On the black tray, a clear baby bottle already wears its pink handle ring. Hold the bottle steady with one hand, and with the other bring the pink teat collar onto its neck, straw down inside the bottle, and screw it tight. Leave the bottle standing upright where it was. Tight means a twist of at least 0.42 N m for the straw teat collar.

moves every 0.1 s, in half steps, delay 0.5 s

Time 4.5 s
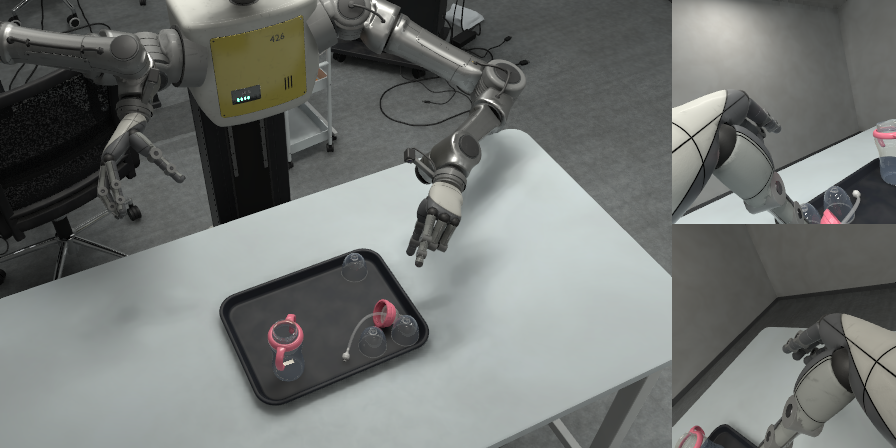C547 R420729487555556438424503435104t509490633i525612635m507613635r489613631e330686546 L538761474454568444488558581073t509510633i517389635m506453581r489457572e597760601

hold
L499498502500500500500
hold
hold
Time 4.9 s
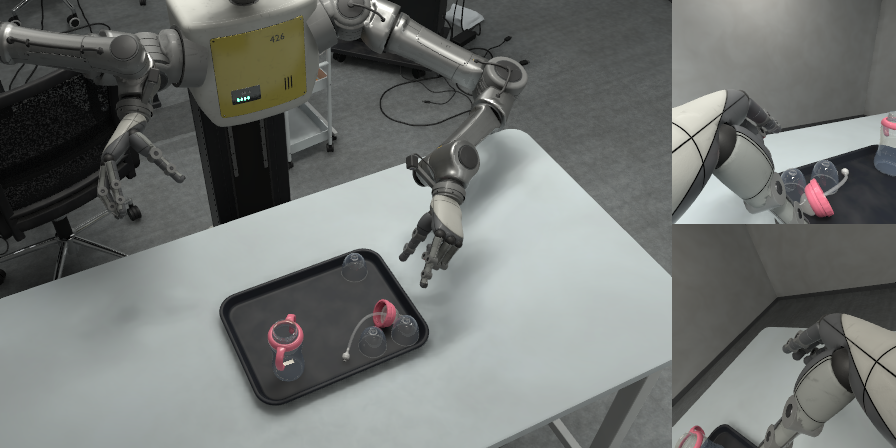C547 R420729487555556438424503435104t509490633i525612635m507613635r489613631e330686546 L539770475445569453471537588073t509510633i517389635m506453581r489457572e597757600

hold
hold
L500496504
hold
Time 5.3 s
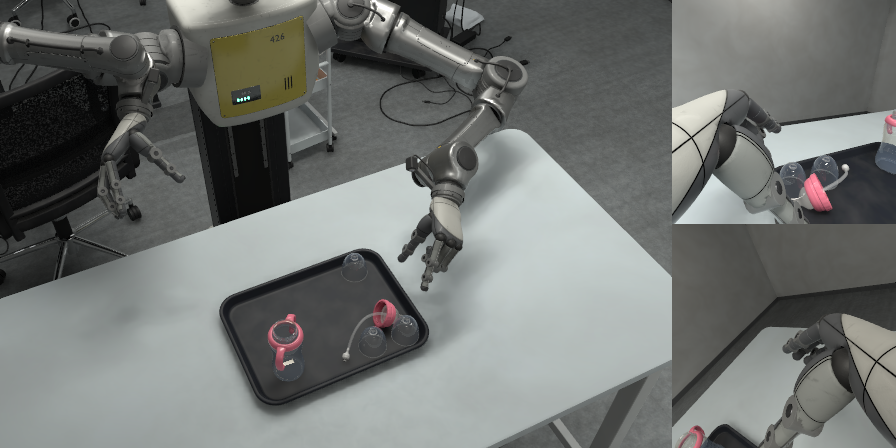C547 R420729487555556438424503435104t509490633i525612635m507613635r489613631e330686546 L539771475445570454469534589073t509510633i517389635m506453581r489457572e598757600

L500496504
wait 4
Rr500491501
Rr499460495
Ri501500500r500434467
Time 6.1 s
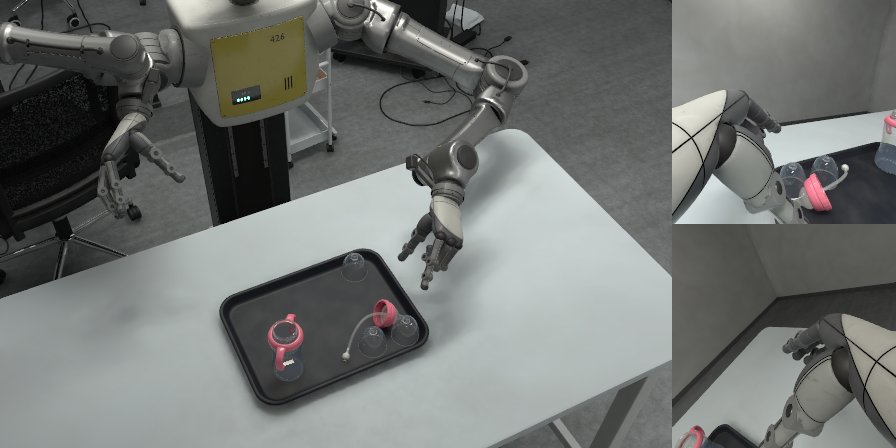C547 R420729487555556438424503435104t509490633i525612635m507613635r489613631e330686546 L539771475445570454469534589073t509510633i517389635m506453581r489457572e598757600

Rr500446446
Rr502475452
Rr501496474
Rr501500491
Rr500500496
R500498500
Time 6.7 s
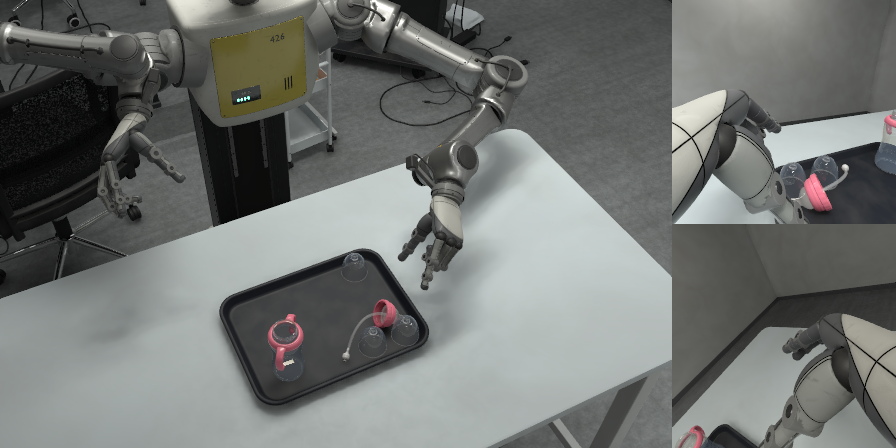C547 R420729487555556438424503435104t509490633i525612635m507613635r488555612e330686546 L539771475445570454469534589073t509510633i517389635m506453581r489457572e598757600

R497500492501498498500r500500499
R494502478502496494500
R489506459503492493500
R486510440502488490500
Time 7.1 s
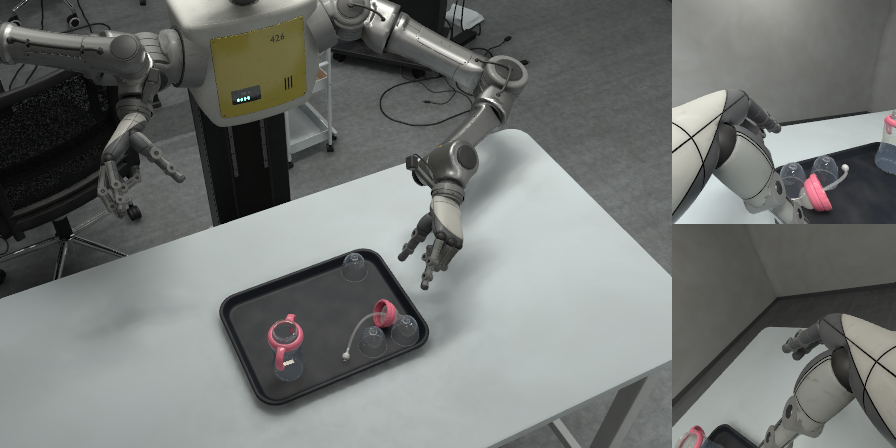C547 R420729487555556438424503435104t509490633i526612635m507613635r489543573e330686546 L539771475445570454469534589073t509510633i517389635m506453581r489457572e598757600

R487520427503484488500e466582492
R491534418501478487500e468608484
R502550412496474488500e479626472
R515568413493472491500e490630466
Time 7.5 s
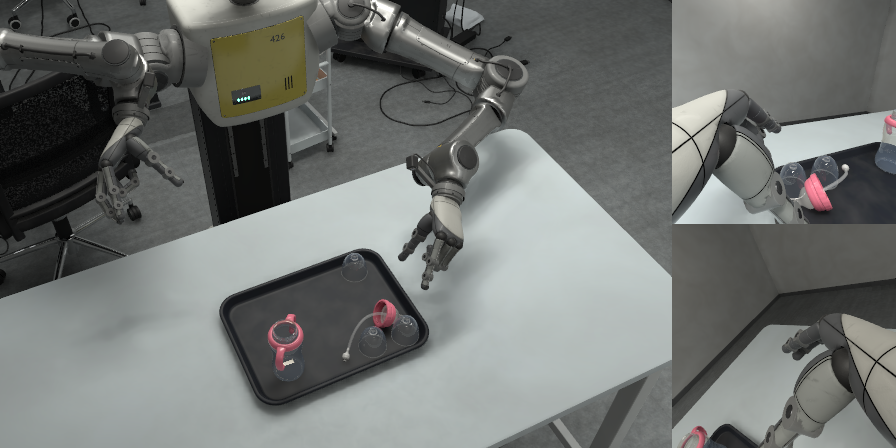C547 R420729483558555440425506434104t509490633i526612635m507613635r489543572e328689546 L539771476445570454469534589073t509510633i517389635m506453581r489457572e598757600

R536578420492468492500e510632454
R556586432489466495500
R574588448486466498500
R584582466485468500500
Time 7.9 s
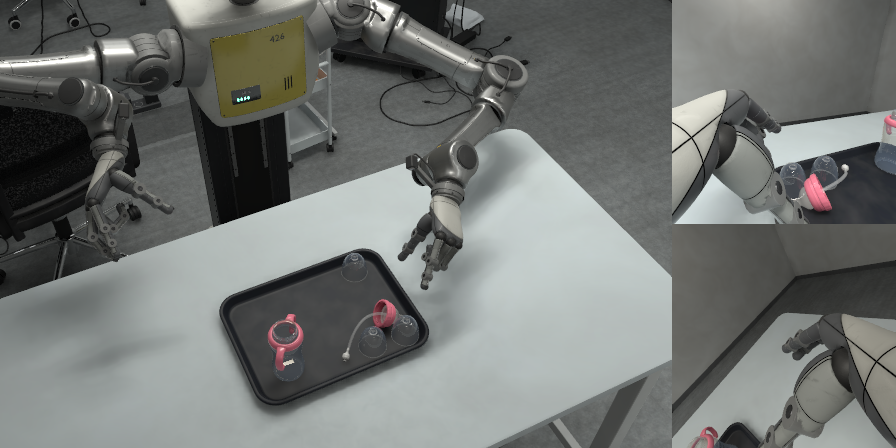C547 R418735467570551450436513424104t509490633i526612635m506613635r489543572e321707545 L539771475445570454469534589073t509510633i517389635m506453581r489457572e598757600

R582570480487474501500
R571554491488478502500
R550532499490486502500e530534474
R525514502496494500500
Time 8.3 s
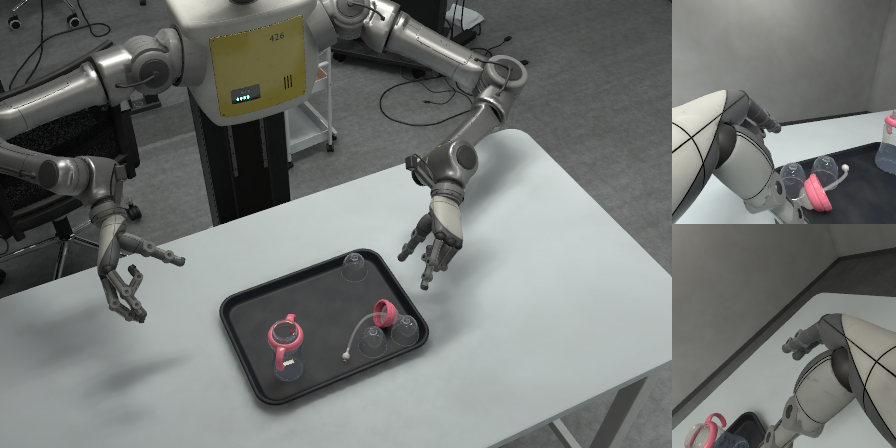C547 R428753450582545466457510410104t509490633i526612635m506613635r489543572e322734536 L539771475445570454469534589073t509510633i517389635m506453581r489457572e598756600

R507502503498498499500
hold
hold
hold
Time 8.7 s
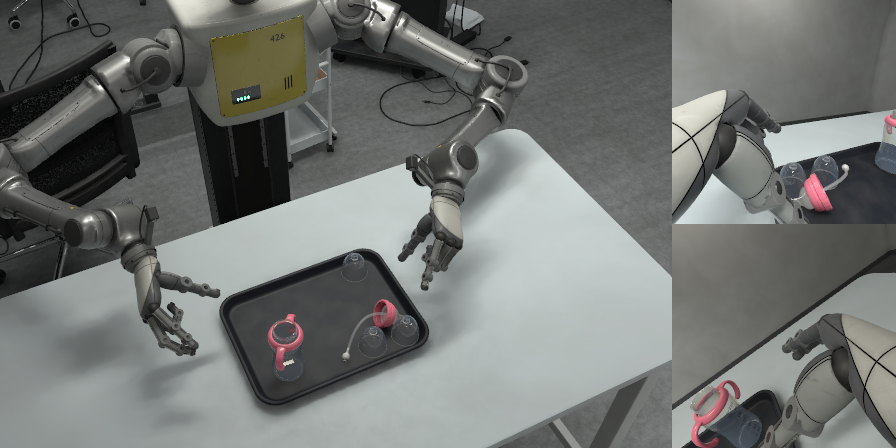C547 R444767446587544478475502403104t509490633i526612635m506613635r489543572e332752527 L539771475445570454469534589073t509510633i517389635m506453581r489457572e598756600

hold
hold
R500496504
hold
R500496504
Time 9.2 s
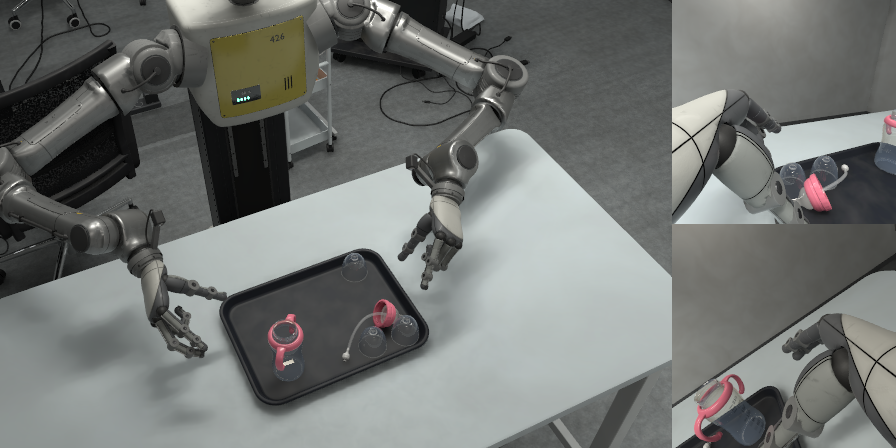C547 R446768446588544479477500403104t509490633i526612635m506613635r489543572e333753525 L539771475445570454469534589073t509510633i517389635m506453581r489457572e598756600

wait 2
R515516500t501504501i500498501m500498500 Lt500496501i499502501
R529534497t501507501i500494501m500495500 Lt501493501i499505501
R535540495t501509500i500491500m500492500 Lt502490501i500509501
R532536496499500502500t502510500i500492499m500490500 Lt502490500i500510500
R525530497t501503500m500490500 Lt501491500i500510500
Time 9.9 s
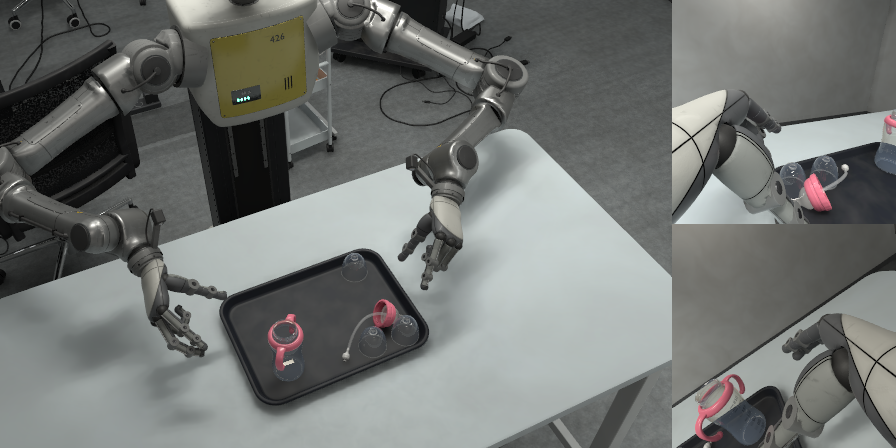C547 R446768446587544479477500403104t509490633i526612635m506613635r489543572e333753525 L539771475445570454469534589073t509510633i517389635m506453581r489457572e598757600

R520522500t501503500i500500499m500495500 Lt502491500i500509500
R511510500t500503500i500497500m500496500 Lt500496500i500503500r500500499
R504502502t500505500m500498500r500500499 Lt501481499i501518499m500500497r500500497
R501498503500500500500t501517500i499490501m500492500r500500497 Lt500501500i500500499m501500500r501500500
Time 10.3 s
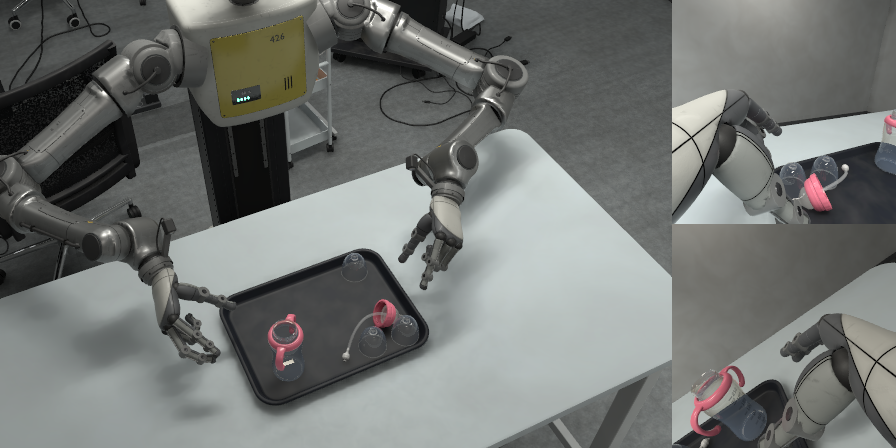C547 R451774445588544479477500403093t510497634i526605637m506608635r489543572e338760523 L539771475445570454469534589062t510503634i516395636m506453581r489457572e598757600

Rt500503500i500498500m500498500r500500499 Lt500501500i500499500r500500501
Rt499496500i500501500m500501500r500500501 Lm500500501
hold
hold
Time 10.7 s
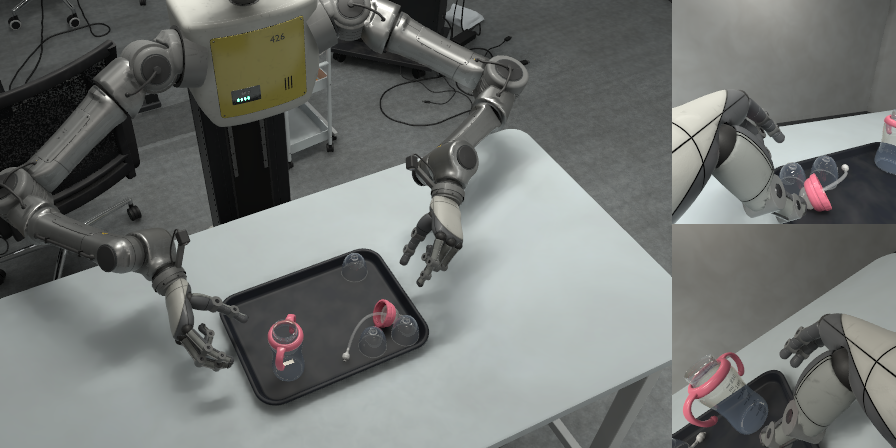C547 R455780444587544479477500403080t511503634i526600635m506599635r489543572e342765522 L539771475445570454469534589046t512492634i516407636m506453581r489457572e598757600

R515506500 L486512492
R532512496 L473526482
R542518494 L465536475501498498500
R544518492 L465538475
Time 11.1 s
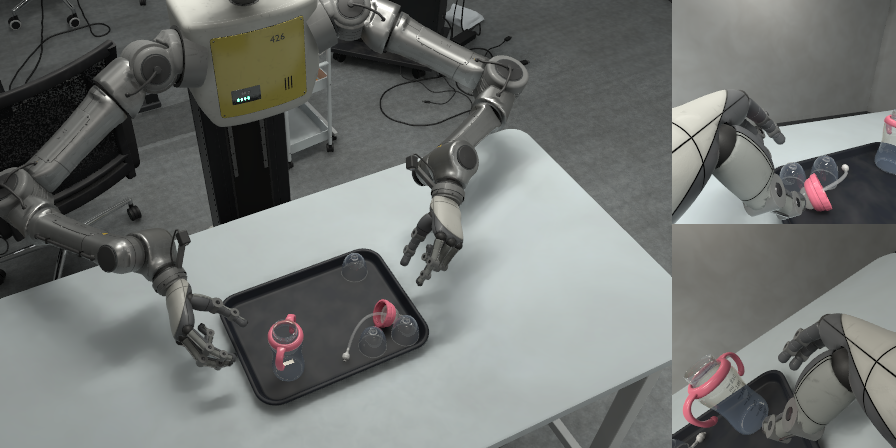C547 R455780444587544479477500403070t512509634i525595636m506595635r489543570e342765522 L539771475445570454469534589042t512489634i516409636m507453580r489457571e598757600

R542516494 L466536477
R539514495 L473532482498498499500
R536510496 L479528487
R534510497 L486524492
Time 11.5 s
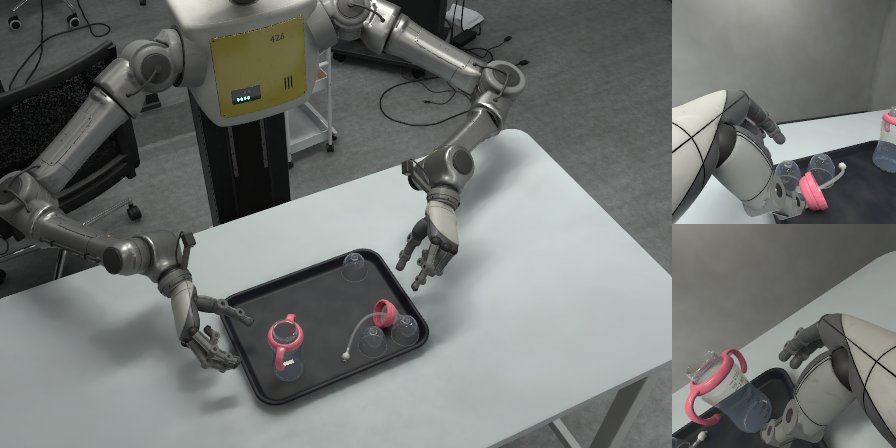C547 R459781443587544479477500403076t511505634i525597636m506597635r489543571e345768520 L536774473445570454469534589042t512490634i516409636m507453580r489457571e596760598

R532508496 L490522494
R530508495i500499500m500498500 L492522494
R526508496t501503500i500497500m500497500 L491522496500500500500
R520504498 L493518497
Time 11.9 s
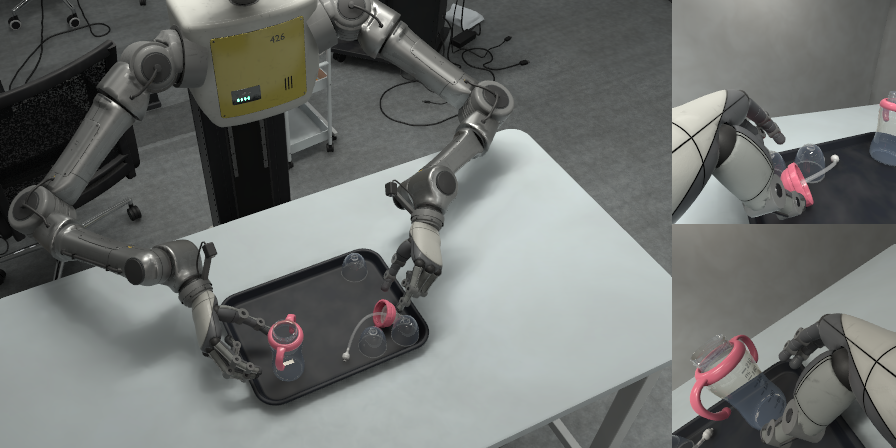C547 R468786441587544479477500403076t511505634i525597636m506597635r489543571e353774517 L529782468446570453468534588042t512490634i516409636m507453580r489457571e589769592

R513500501t500499500i500501500m501500500 L496510498
Rt500506500i500497500m500496500r500500499
Rt500500499i500499500m500499500r500500501
Rt500503500m500498500r500500499 Lt500499500
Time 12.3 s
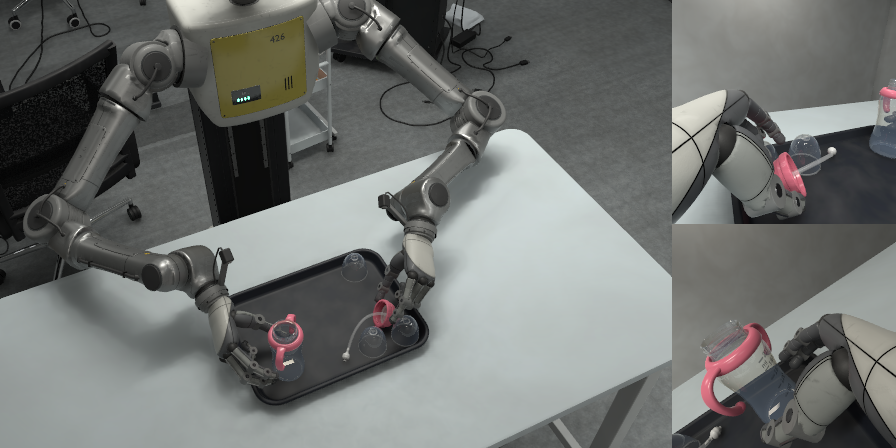C547 R475788439587544480477500403076t511505634i525597636m506596635r489543571e360777515 L526788465447570453468534588042t512490634i516409636m507453580r489457571e585774590

Rt500512499i500493500m500493499r500500498 Lt501495500i500504500
Rt500503500i500497500m500497500r500501500 Lt501492500i500507500
Rt501504500i500495500m500495500r500500501 Lt502491500i500510500
Rt500499500i500495499m500494500 Lt501492500i500511500
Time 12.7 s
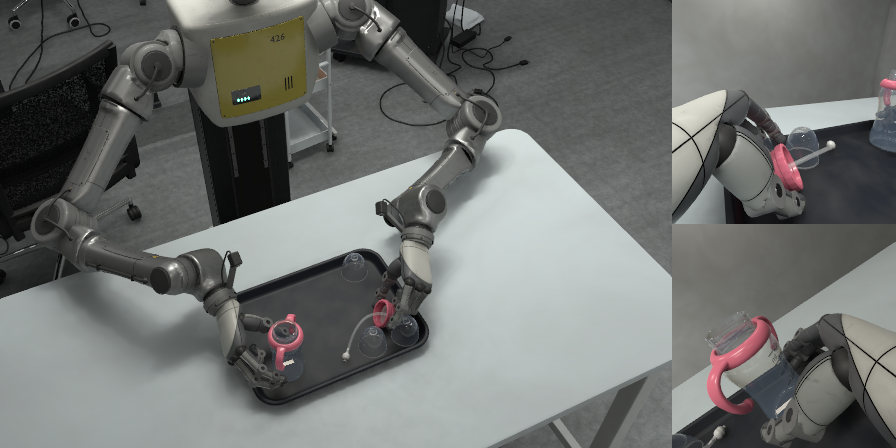C547 R478789439587544479477500403071t511507634i525595636m507594635r489543571e363778514 L525790465447570453468534588042t512489634i516409636m507453580r489457571e583776589

Rt500499500i500491500m500490500 Lt499503499i500502499
Ri500490500m500501500 Lt500492499i501511498m500500499r500500498
Ri500489500 Lt501480496i502521495m500500496r500500497
Rt501512500i500499500m500496499r500500499 Lt502471494i503526493r500500497
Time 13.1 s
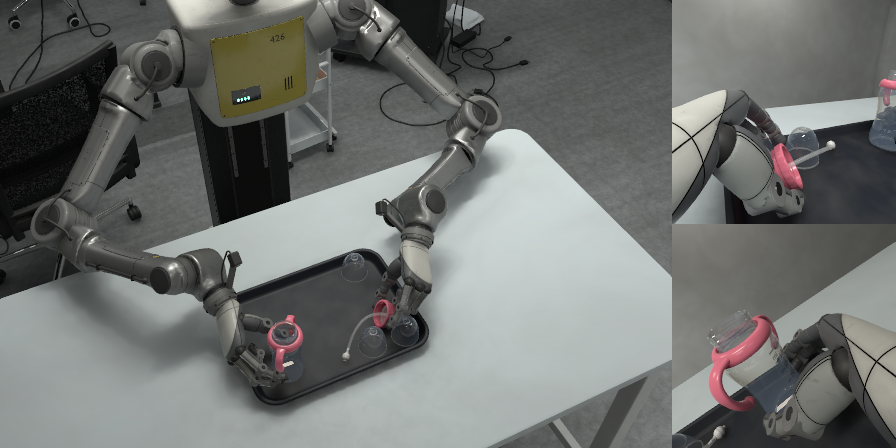C547 R478789439587544479477500403057t513516634i525589636m507588635r489544570e363778514 L525790465447570453468534588036t513485634i516413636m507453580r489457571e583776589

Rt502525497i499495499m500488498r500500497 Lt502472494m500500497r500500497
Rt503534493i498490497m500484496 Lt502470493i503528493m500500497r500500497
Rt502529494i498486497r500500497 Lt502470493m500500497r500500497
Rt502530493i498483496m499483495r500500497 Lt502470493m500500497r500499497
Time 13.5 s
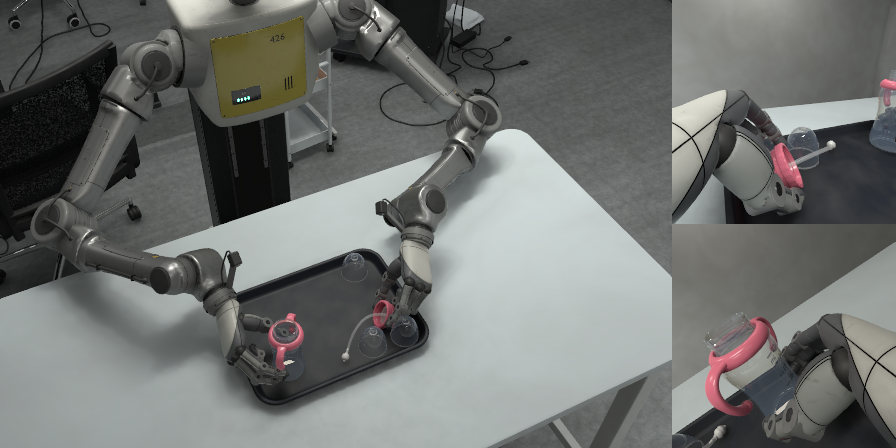C547 R478789439587544479477500403054t512512634i525581636m507583636r489543571e363778514 L525790465447570453468534588033t513485634i516418635m507453580r489457571e583776589

Rt502529494m499483496r500500497 Lt502471493i504529492m500500497r500499497
Rt502530494r500500497 Lt502471493m500500497r500499497
Rt502530493i499484497r500501497 L500494504t502473494i504528493m500500497r500499497
Rt502531493i499485497r500501497 L502474505498502495500t501474495i503527494m500499497
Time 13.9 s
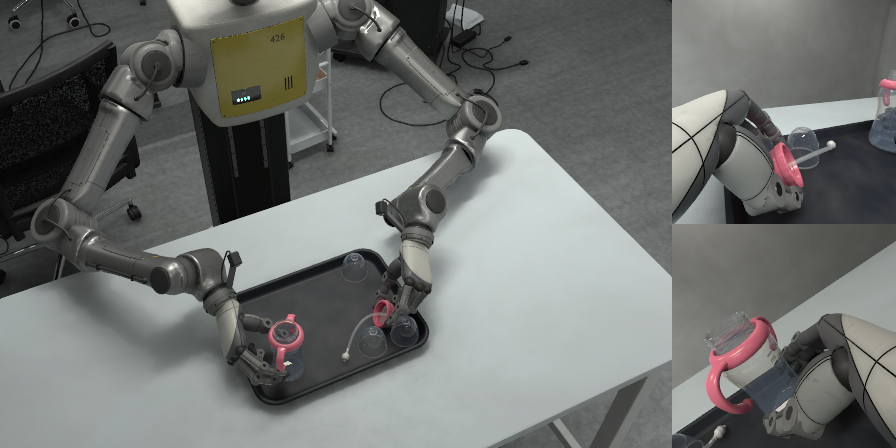C547 R478789439587544479477500403051t513516634i526582636m507583635r489544569e363778514 L525790465447570453468534588030t513483634i516419635m507453575r489457567e583776589

Rt502531493r500501497 L504452506497502492500t501476495i503526494r500499498e519458491
Rt502531493 L505436509496504490500t501476495i503524494m500499499r500498499
Rt502531493r500501498 L505426509493506486500t501477495
Rt502531493 L500422506490508478500t501477496
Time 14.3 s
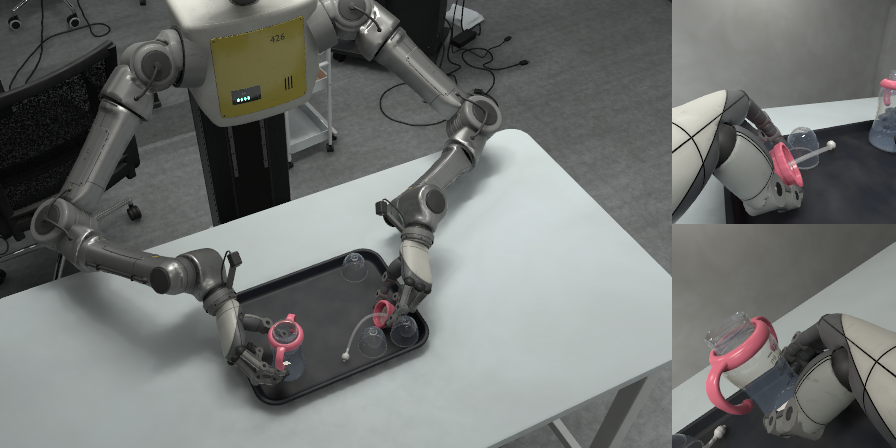C547 R478789439587544479477500403050t513516634i525581635m506582635r489544565e363778514 L525790465447570453468534588030t513482634i516419635m507453571r489456563e583776589

Rt502531493r500502499 L492422503486512470500t501477496i502523495
Rt502531493 L487428499482514464500t501477496i502522495
Rt502531493 L483434499481514462500t501477496
Rt502531493 L481440499482514460500t501476495e503442477
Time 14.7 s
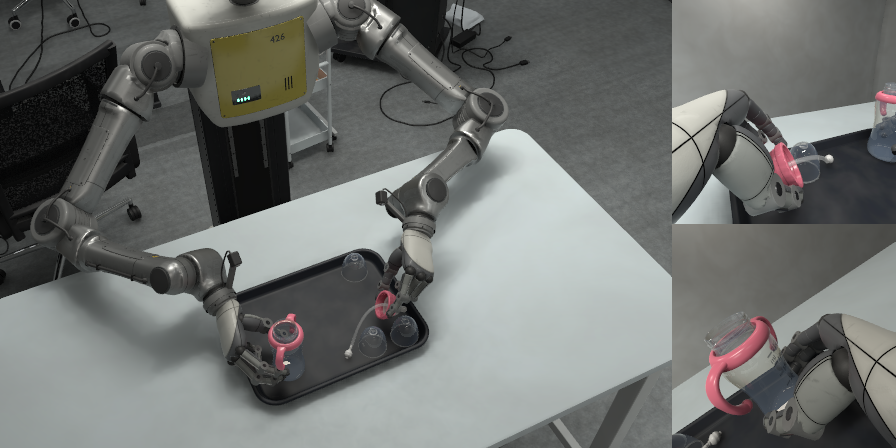C547 R478789439587544479477500403050t513515634i526581635m507582635r489545561e363778514 L526782465450572452471538588031t513483634i516419636m507452568r489454560e587769589

Rt502531493 L480442496480516459500t501476495i502521495e502440479
Rt502531493 L478446495479516461500t501477496e500446480
Rt502531493 L477450497481516462500t501478496e497452481
Rt502531493 L476454496482516460500t501477496e493456480
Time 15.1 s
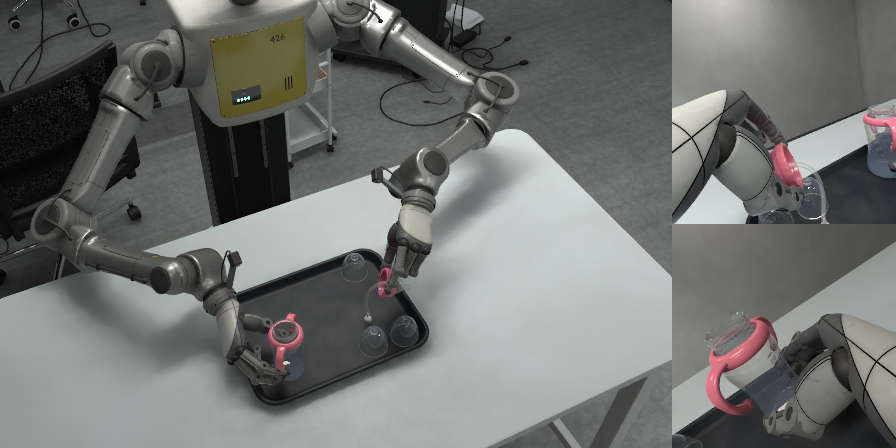C547 R478789439587544479477500403050t513516634i526581635m507582635r489547560e363778514 L525766466461576448488552585032t513483634i517420635m507452568r489453560e591756586

Rt502531493 L474456494482514460500t501477496e491452479
Rt502531493 L471458492481514462500t501477496
Rt502531493 L469460491479516461500t501477496
Rt502531493 L467462491479516461500t501477496
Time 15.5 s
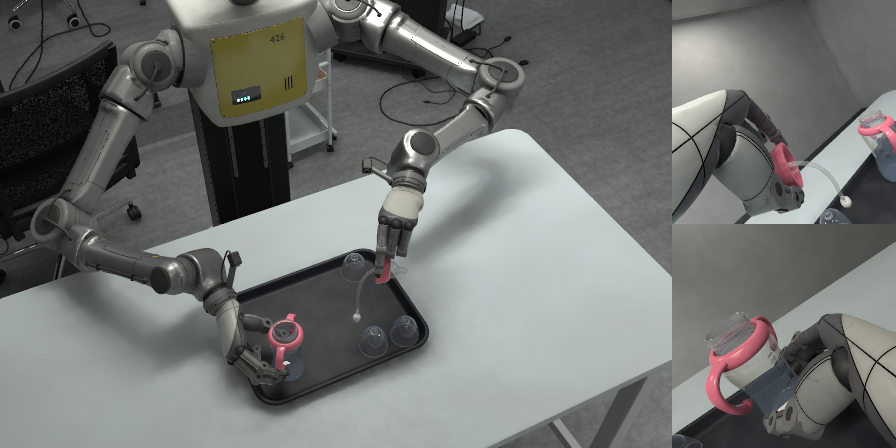C547 R478789439587544479477500403050t513516634i526581635m507582635r489547560e363778514 L521754464479577440515563576031t513483634i516419635m507452568r489453560e591744582

Rt502531493 L467464491481516462500t501477496
Rt502531493 L465466490482516460500t501477496
Rt502531493 L465470490482514460500t501477496
Rt502531493 L463470489479514461500t501477496
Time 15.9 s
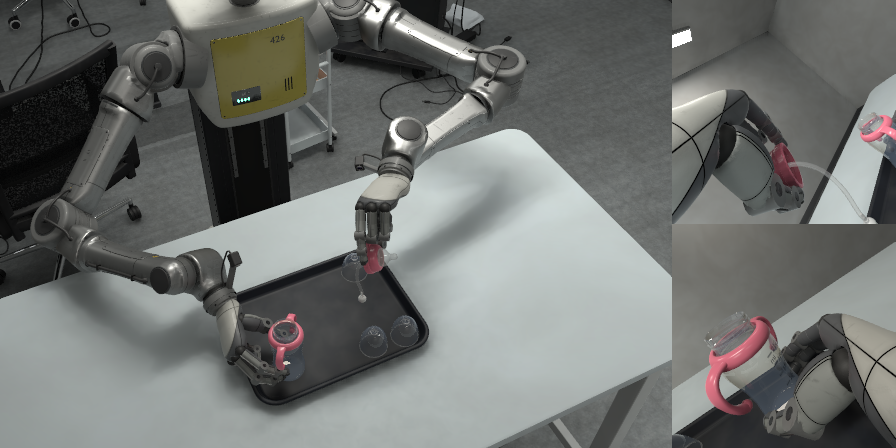C547 R478789439587544479477500403050t513516634i526581635m507582635r489547560e363779514 L516744462495572430542565563031t513483634i516419635m507452568r489453560e589733577

Rt502531493 L462472488479516461500t501477496
Rt502531493 L459476485482516460500t501477496
Rt502531493 L455480483482514460500t501477496
Rt502531493 L453486483482514464500t501477496
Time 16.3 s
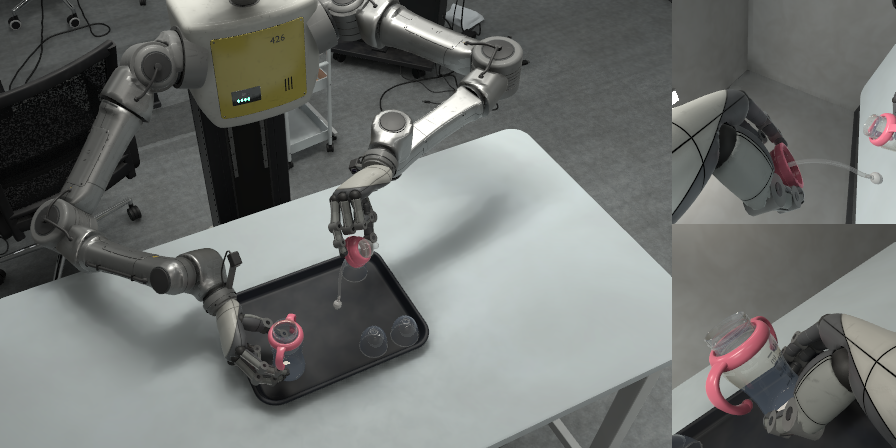C547 R478789439587544479477500403050t513515634i526581635m507582635r489547560e363779514 L509736459506560420568556548031t513483634i516420635m507452568r489453560e586725572

Rt502531493m500484496 L453492483483514467500t501477496e463478469
Rt502531493 L453498483485512468500t501477496
Rt502531493 L453502483486510472500t501477496
Rt502531493 L457504484488510478500t501477496
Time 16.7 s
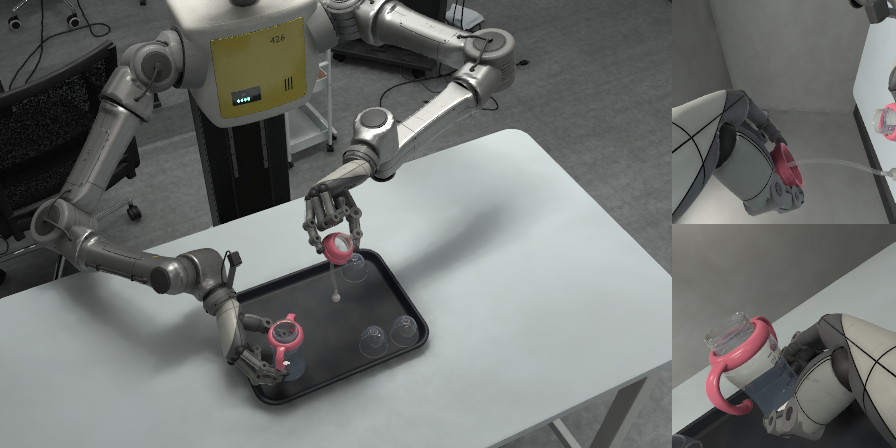C547 R478789439587544479477500403050t513515634i526581635m507582635r489547560e363779514 L501730455512545411587538531031t513483634i516419635m507452568r489453560e580716567

Rt502531493 L465504485491508481500t501477496
Rt502531493 L474502489492506484500t501477496
Rt502531493 L481502494495504487500t501477496
Rt502531493i498485497 L487500499t501477496
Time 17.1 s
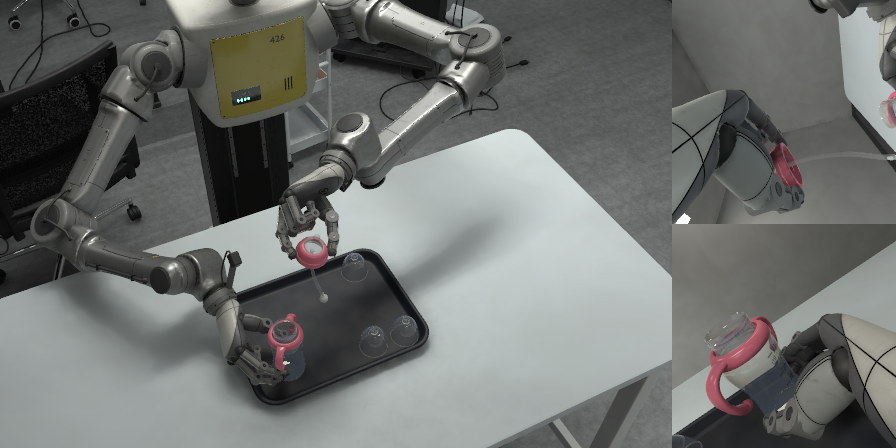C547 R478789439587544479477500403050t513515634i526581635m507582635r489547560e363778514 L490728450513529405597517519031t513483634i516419635m507452568r489453560e572710561

Rt502531493 L497498503498502499500t501477496
Rt502531493 Lt501477496
Rt502531493 L503498503500500500500t501477496
Rt502531493 Lt501477496
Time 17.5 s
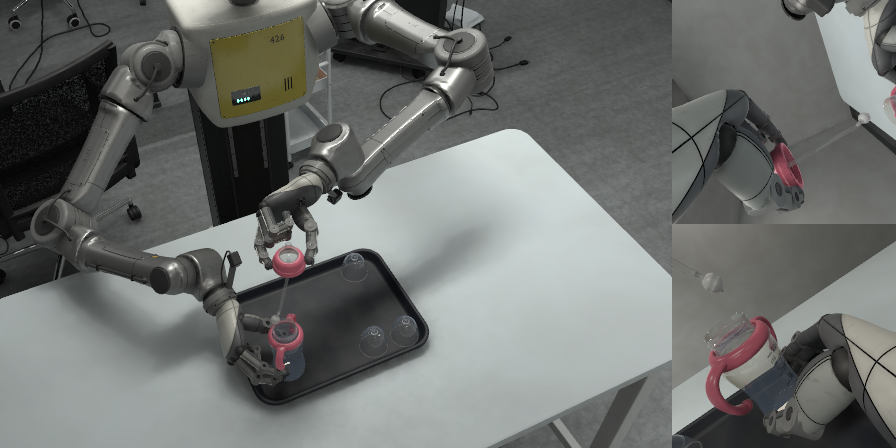C547 R478789439587544479477500403050t513515634i526581635m507582635r489547560e363779514 L482729446512519403599503512031t513483634i516419635m507452568r489453560e565710556

Rt502531493 Lt501477496
Rt502531493 Lt501477496
Rt502531493 Lt501477496
Rt502531493 Lt501477496
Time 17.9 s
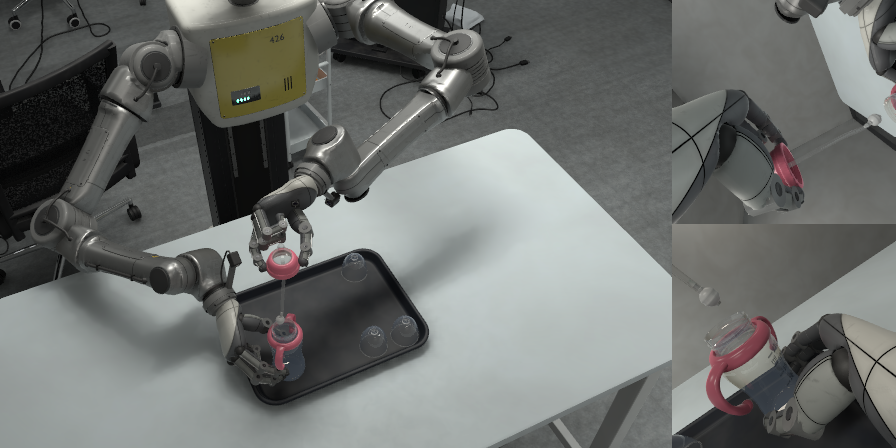C547 R478789439587544479477500403050t513516634i526581635m507582635r489547560e363779514 L480729445510517402599500511031t513483634i516419635m507452568r489453560e564710555

Rt502531493 Lt501477496
Rt502531493 L501500503t501477496
Rt502531493 L501514503t501477496
Rt502531493 L502532505t501477496
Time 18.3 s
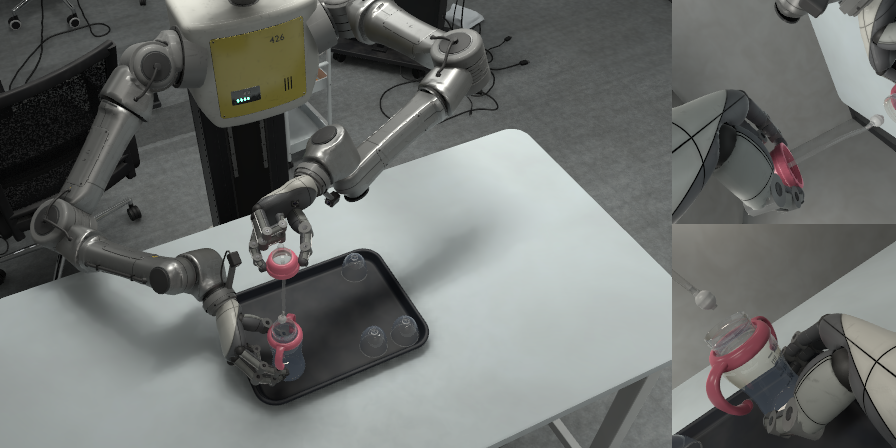C547 R478789439587544479477500403050t513516634i526581635m507582635r489547560e363778514 L480729445511518402599499511031t513483634i516419635m507452568r489453560e564709555

Rt502531493 L502540505t501477496
Rt502531493 L501542503t501477496
Rt502531493 L498542499t501477496
Rt502531493 L497544497498500499500t501477496
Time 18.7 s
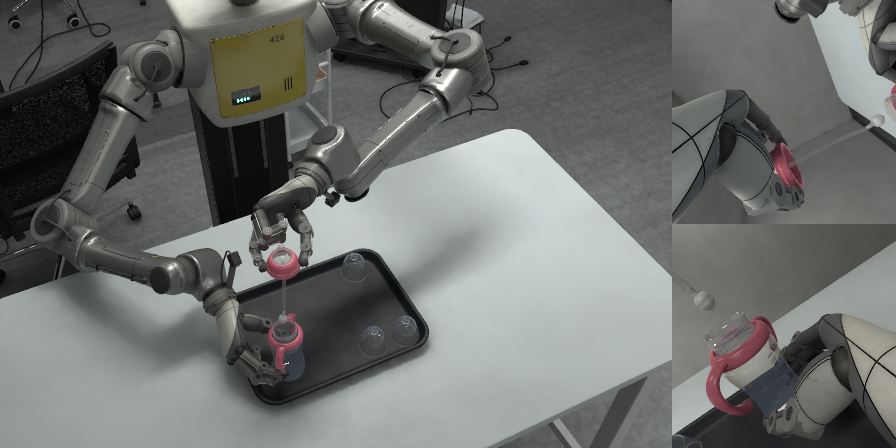C547 R478789439587544479477500403050t513516634i526581635m507582635r489547560e363778514 L480729445511518402599500511031t513483634i516419635m507452568r489453560e564710555

Rt502531493 L496546494496498500500t501477496
Rt502531493 L498550490496498500500t501477496
Rt502531493 L496552488496500498500t501477496
Rt502531493 L496550490496500498500t501477496
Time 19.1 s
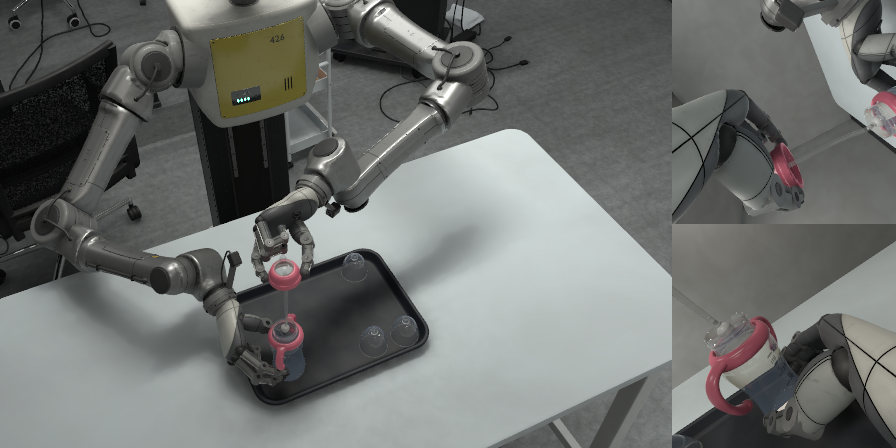C547 R478789439587544479477500403050t513516634i526581635m507582635r489547560e363778514 L480738445511518402599500511031t513483634i516419635m507452568r489453560e565717554

Rt502531493 L498546495t501477496
Rt502531493 L499540497t501477496e487550499
Rt502531493 L501532498t501477496e487542499
Rt502531493 L500524500t501477496e491530501
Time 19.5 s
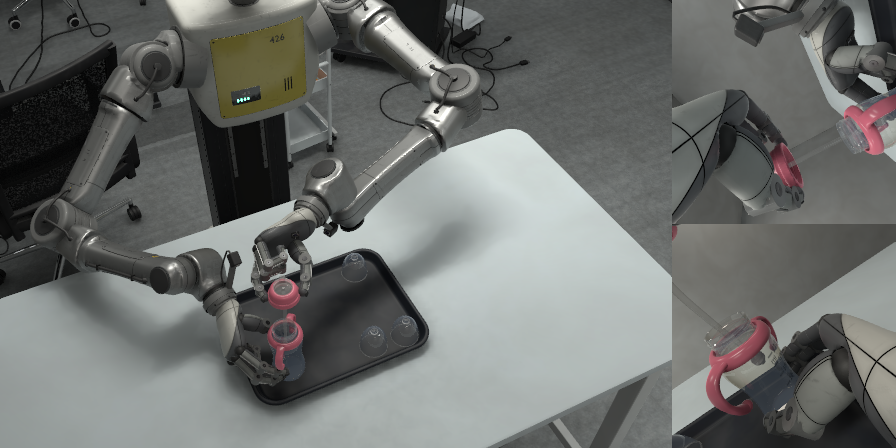C547 R478789439587544479477500403050t513516634i526581635m507582635r489547560e363778514 L479748443512516402599500512031t513483634i516419635m507452568r489453560e563730553

Rt502531493 L501512503t501477496
Rt502531493 Lt501477496
Rt502531493 Lt501477496
Rt502531493 L501496503t501477496
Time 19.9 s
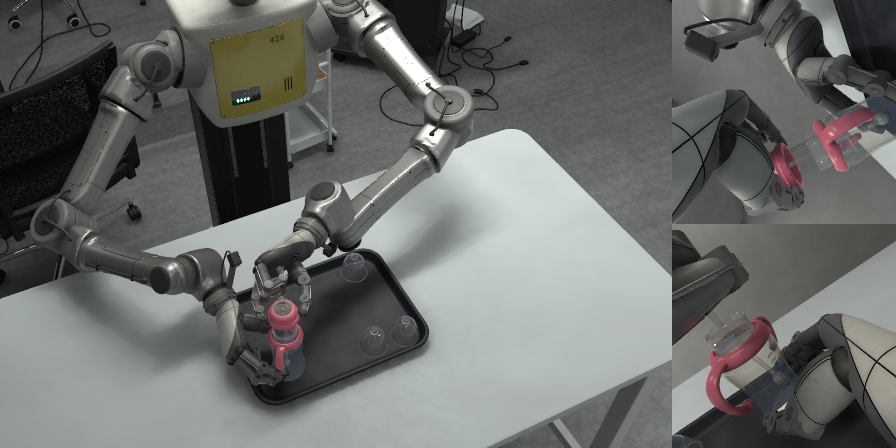C547 R478789439587544479477500403050t513516634i526581635m507582635r489547560e363779514 L479759441512514402599499512031t513483634i516419635m507452568r489453560e561742552

Rt502531493 Lt501477496
Rt502531493 Lt501477496
Rt502531493 Lt501477496
Rt502531493 L501496503t501477496
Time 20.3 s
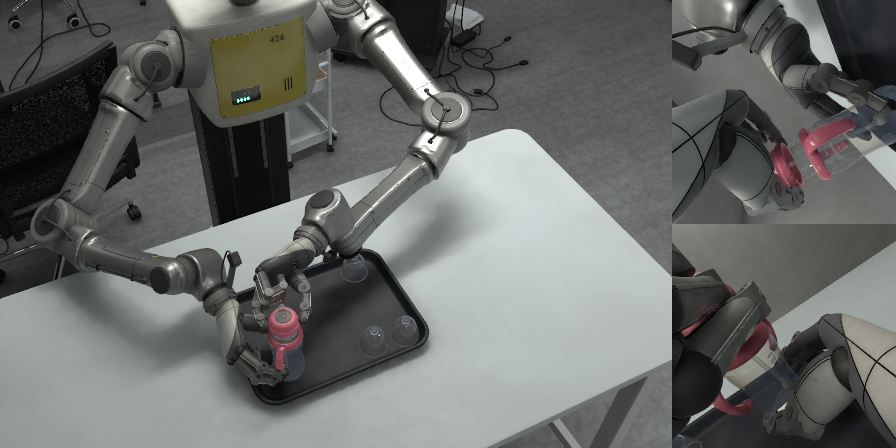C547 R478789439587544479477500403050t513516634i526581635m507582635r489547560e363778514 L479763441512514402599499512031t513483634i516419635m507452568r489453560e560745552

Rt502531493 Lt501477496
Rt502531493 Lt501477496
Rt502531493 Lt501477496
Rt502531493 Lt501477496
Rt502531493 Lt501477496
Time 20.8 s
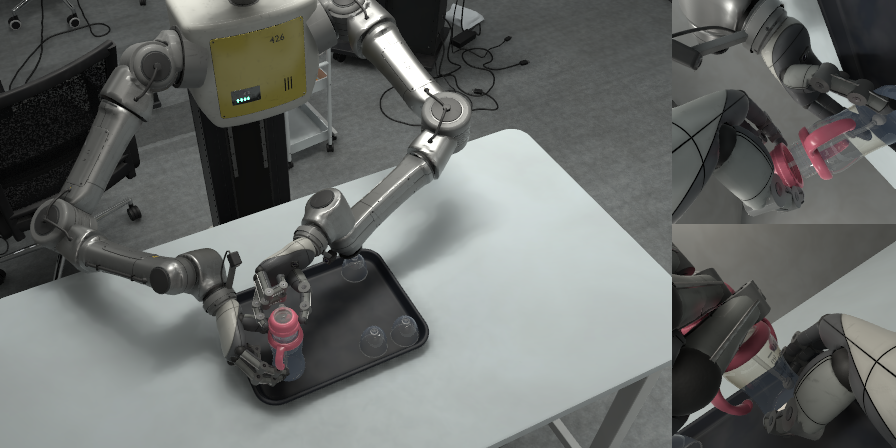C547 R478789439587544479477500403050t513516634i526581635m507582635r489547560e363778514 L479762441512514402599499512031t513483634i516419635m507452568r489453560e560745552

Rt503531493 L501498503498500499500t501477496
Rt503531493 L501502503t501477496
Rt503531493 L501506503t501477496
Rt503531493 L501506503t501477496
Rt503531493 L500506504t501477496
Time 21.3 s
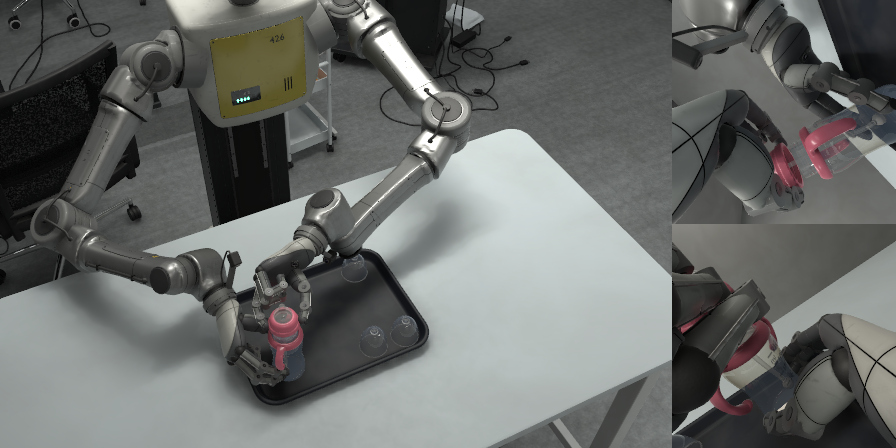C547 R478789439587544479477500403050t513516634i526581635m507582635r489547560e363778514 L479762440512514402599499512031t513483634i516419635m507452568r489453560e560745552

Rt503531493 L500506504t501477496
Rt503531493 L501506503t501477496
Rt503531493 L501506503t501477496
Rt503531493 L501508503t501477496
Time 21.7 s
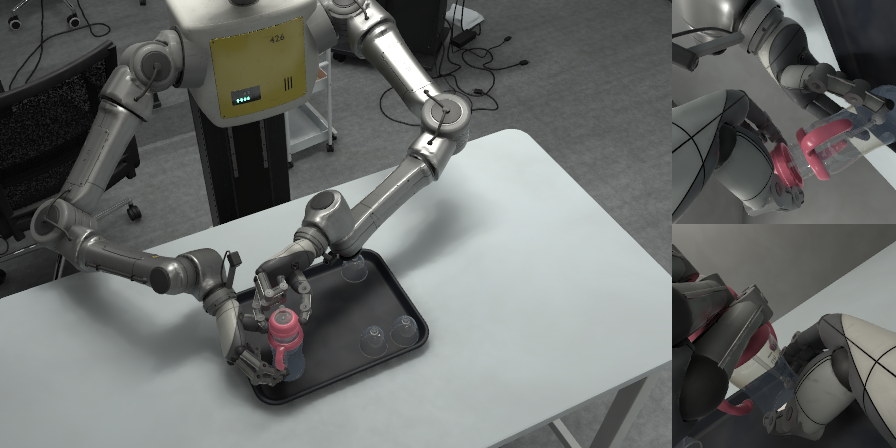C547 R478789439587544479477500403050t513516634i526581635m507582635r489547560e363778514 L479763440512514402599499512031t513483634i516419635m507452568r489453560e560746552

Rt503531493 L501508503t501477496
Rt503531493 L501506503t501477496
Rt503531493 L501506503t501477496
Rt503531493 L501496503t501477496
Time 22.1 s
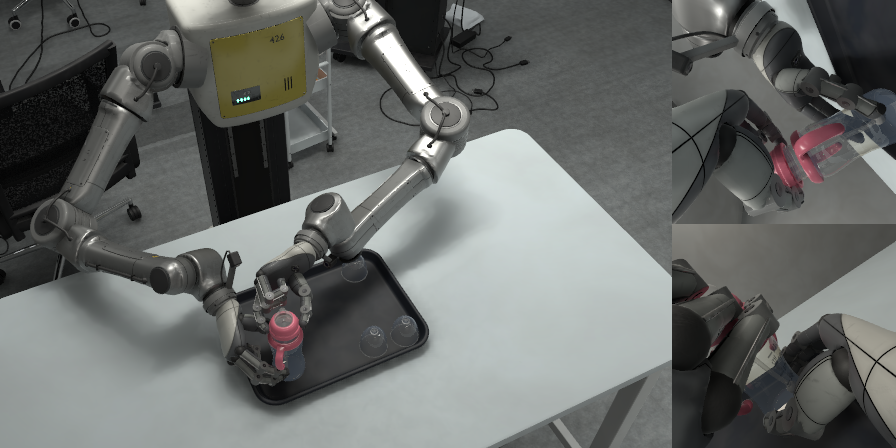C547 R478789439587544479477500403050t513516634i526581635m507582635r489547560e363778514 L479765440512514402599499512031t513483634i516419635m507452568r489453560e559748553

Rt503531493 L500496504t501477496
Rt503531493 Lt501477496
Rt503531493 Lt501476495
Rt503531493 Lt501476495
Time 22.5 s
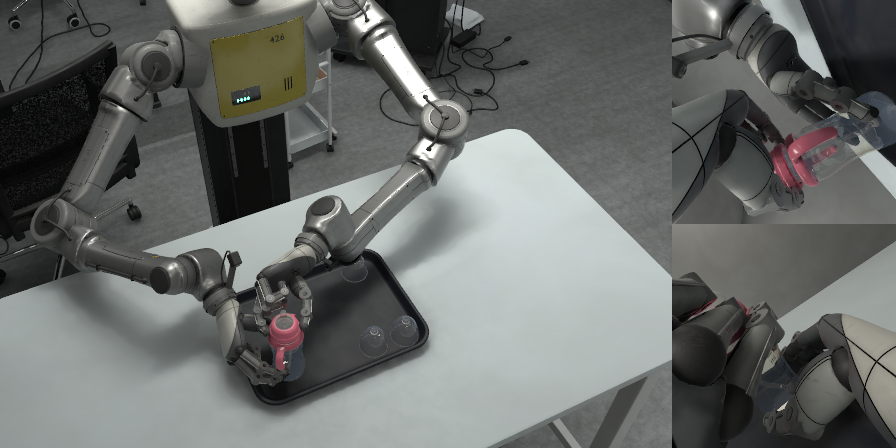C547 R478789439587544479477500403050t513516634i526581635m507582635r489547560e363778514 L479767440512513402599499512032t513483634i516420635m507452568r489453560e559750553

Rt503531493 Lt501477495
Rt503531493 L501498503500506500500t501478496
Rt503531493 L503498503500518500500t500478496
Rt503531493 L506498502501532498500t501477496
Rt503531493 L510498502501548498500t500477496
Rt503531493 L513500501501558498500t500477496
